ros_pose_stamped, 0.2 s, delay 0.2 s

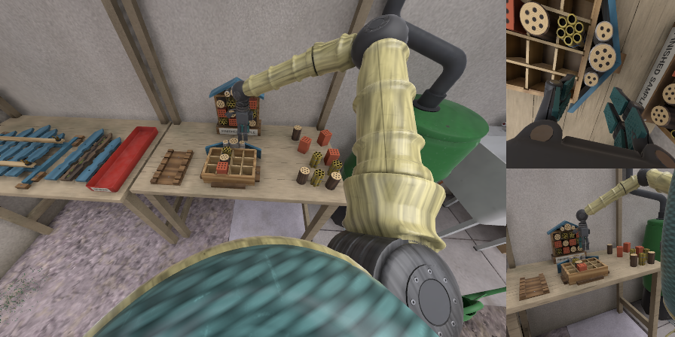R 807 -314 162, 1 0 -100, 85 -52 1, 63. Head -26 49. Camera 120 -34 735, 58 -29 -76, -44 -90 0
pose: {position: {x: 0.8072, y: -0.3136, z: 0.1617}, orientation: {x: 0.873, y: 0.488, z: 0.005, w: 0.003}}
gripper: {position: 0.0627}
head: {pan: -0.455, tilt: 0.863}

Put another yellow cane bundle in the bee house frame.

pose: {position: {x: 0.7430, y: -0.3946, z: 0.1583}, orientation: {x: 0.884, y: 0.467, z: 0.002, w: 0.001}}
head: {pan: -0.453, tilt: 0.863}
